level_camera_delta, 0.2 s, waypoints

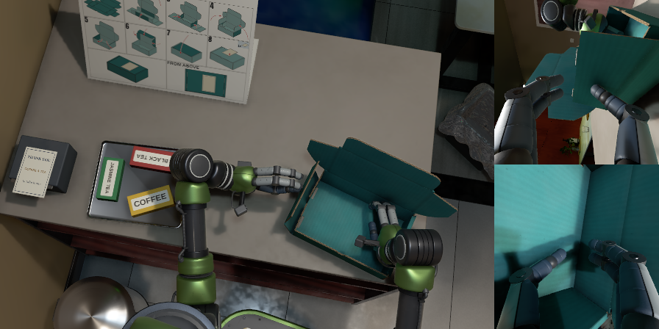R 310 1332 278, -11 72 69, 12 -68 72, 33, tips 0 -24 145, 12 26 146, -12 26 146. L 112 1221 330, 99 -5 -10, 4 100 -3, 40, tips 0 30 144, 12 -27 146, -12 -27 146. Base. Camera 1365, 0 96 29, 100 0 0

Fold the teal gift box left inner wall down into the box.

R500510498498500501540t500465501i500501500m500510501 L513539493495500492488t500493499i500507499m500507499
